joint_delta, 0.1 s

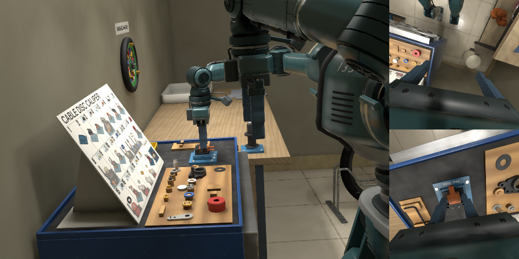R joints 85 78 -88 104 89 -88 31, 412 -410 55, 0 0 -100, 8 100 0, 36. L joints 132 51 -98 120 -55 98 -110, 326 183 263, 0 0 -100, 0 100 0, 110. Torso joints 466. Base. Camera 419 953 466, 1 -97 -26, -100 1 -8

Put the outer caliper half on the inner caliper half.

R530478493516511480548500 L498501498502497498500500 T502
